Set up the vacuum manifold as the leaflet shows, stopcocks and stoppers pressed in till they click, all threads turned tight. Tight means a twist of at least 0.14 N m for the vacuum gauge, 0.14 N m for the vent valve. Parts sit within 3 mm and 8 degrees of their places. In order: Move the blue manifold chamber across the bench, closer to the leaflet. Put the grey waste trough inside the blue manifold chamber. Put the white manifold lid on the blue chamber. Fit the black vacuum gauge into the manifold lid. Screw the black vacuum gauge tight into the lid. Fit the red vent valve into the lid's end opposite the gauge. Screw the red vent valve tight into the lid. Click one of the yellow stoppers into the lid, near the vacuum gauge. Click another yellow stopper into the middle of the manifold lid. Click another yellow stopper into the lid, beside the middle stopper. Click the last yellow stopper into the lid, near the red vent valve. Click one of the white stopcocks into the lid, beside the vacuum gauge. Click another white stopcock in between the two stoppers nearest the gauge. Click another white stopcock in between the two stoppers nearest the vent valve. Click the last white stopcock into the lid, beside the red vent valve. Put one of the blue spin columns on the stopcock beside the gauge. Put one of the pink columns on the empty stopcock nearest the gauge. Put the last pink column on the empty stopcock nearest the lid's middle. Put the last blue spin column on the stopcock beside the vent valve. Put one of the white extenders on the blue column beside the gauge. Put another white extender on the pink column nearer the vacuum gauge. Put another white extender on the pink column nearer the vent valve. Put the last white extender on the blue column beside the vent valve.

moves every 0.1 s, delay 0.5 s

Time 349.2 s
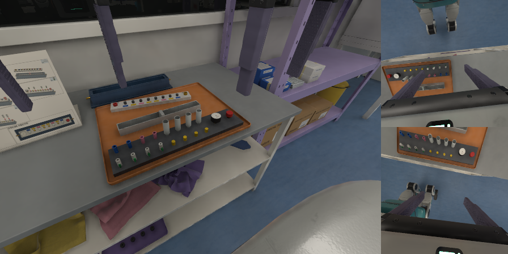C541 R536534321500600500585500552128e601483286 L453534309500600500415500448128e427480240 E469541

hold
R500498500 L500498500
R500491500e500491500 L500491500e500491500
R500483500e500482500 L500483500e500482500
R500477500e500478500 L500476500e500478500
R500473500e499477499 L500473500e502479500
R500476500e499478500 L500477500e501479500
R500479500e500479500 L500479500e500479500
R500480500e500479500 L500480500e500479500
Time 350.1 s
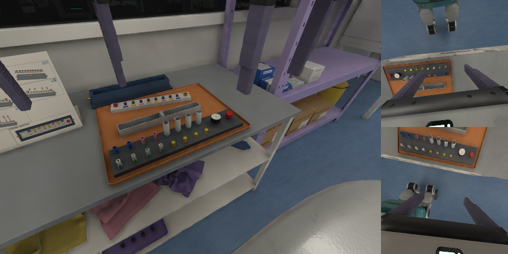C541 R536533321500600500585500552128e601484286 L453533309500600500415500448128e427482240 E469541

R500480500e500480500 L500480500e500479500
R500484500e501481501 L500484500e498480500
R500492500e502487501 L500491500e498486500
L500498500
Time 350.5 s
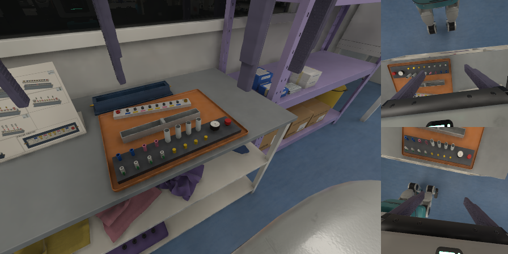C541 R536532321500600500585500552128e601483286 L453532309500600500415500448128e427481240 E469541

hold
hold
hold
hold
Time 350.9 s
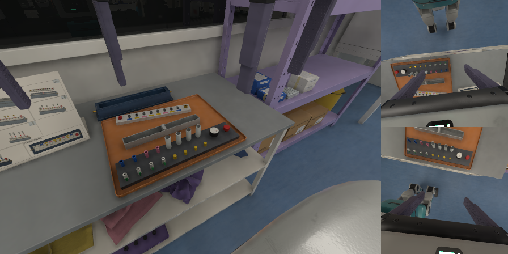C541 R536533321500600500585500552128e601483286 L453533309500600500415500448128e427481240 E469541

B500500496
B500500487
B500500475
R501500500 B500500463
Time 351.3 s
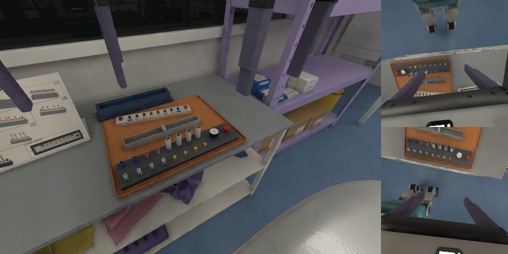C541 R536534321500600500585500552128e601483286 L453534309500600500415500448128e427480240 E469541

L501500501 B500500453
R501500500 B500500444
R501500500 L501500500 B500500436
B500500430
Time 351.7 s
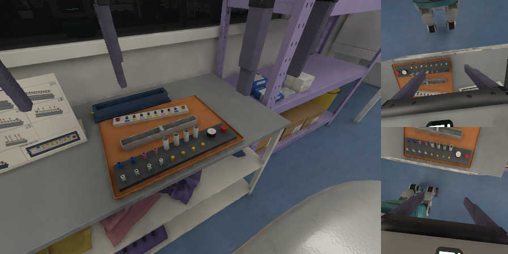C541 R536533321500600500585500552128e601483287 L453534309500600500415500448128e427480239 E469541

R501500499 B500500426
B500500423
B500500423
B500500424
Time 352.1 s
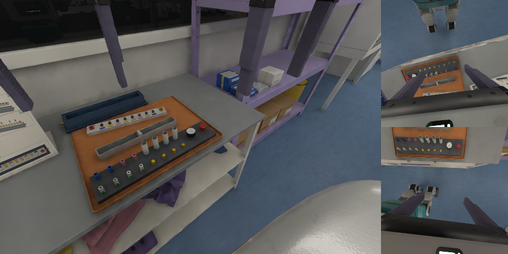C541 R537534321500600500585500552128e599483288 L453534309500600500415500448128e426480238 E469541

R500499500 B500500428
B500500433
L500500500 B500500440
B500500448
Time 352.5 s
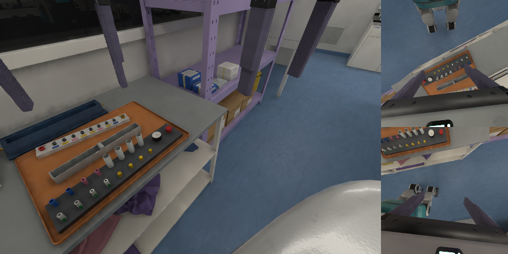C541 R537534321500600500585500552128e599483289 L454534309500600500415500448128e426480238 E469541

R499500500 B500500458
B500500469
L499500500 B500500481
R499500500 B501500491
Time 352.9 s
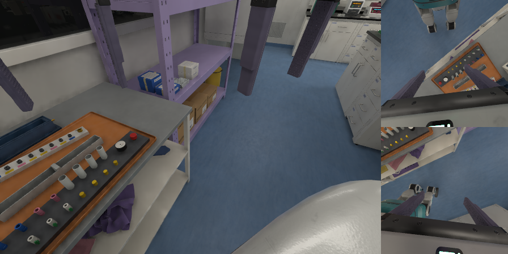C541 R537533321500600500585500552128e600483288 L454533309500600500415500448128e426480239 E469541

L498500499 B506500492
R499500501 B517500484
B530499472
R500501503 L500501504 B542498460
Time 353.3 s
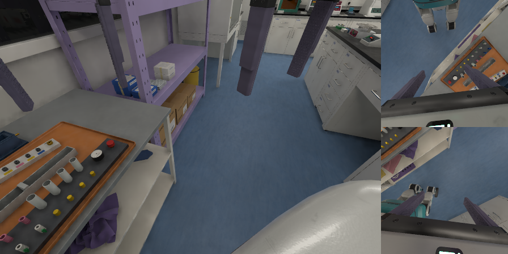C541 R537533321500600500585500552128e601483287 L454533309500600500415500448128e427480240 E469541

B551498450
B558497443
L501500500 B562497439
B564496437
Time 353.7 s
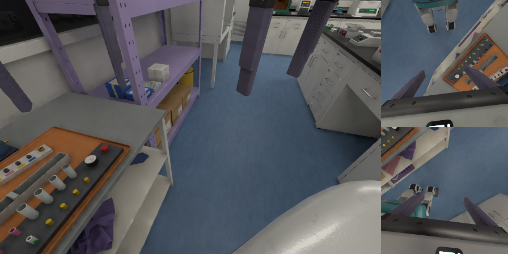C541 R536533321500600501585500552128e601483286 L453533309500600500415500448128e427481239 E469541

B563496438
B560497441
R501500499 B555497446
L500500499 B547498453
